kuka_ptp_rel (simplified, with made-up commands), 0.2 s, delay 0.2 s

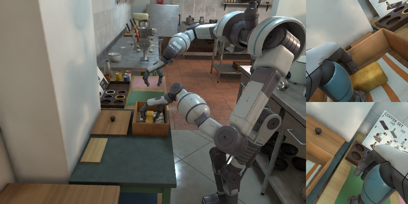R joints 62 80 -67 137 35 -69 76, 510 -332 176, 0 0 -100, 99 -17 0, 52, tips 21 22 153, 30 94 154, 6 94 154. L joints 46 23 -70 115 -7 -80 65, 565 -97 41, 23 -4 -97, -96 16 -23, 44, tips 21 -28 153, 30 -91 155, 6 -93 154. Torso joints 532. Camera 755 1120 727, -15 -89 -43, -99 16 2

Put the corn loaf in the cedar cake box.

R: GRIP(52.4)
L: GRIP(41.6)
L: SET_thumb({thumb_x -0.9, thumb_y 7.1, thumb_z 1.3})
L: SET_index({index_x 0.1, index_y -5.6, index_z 1.0})
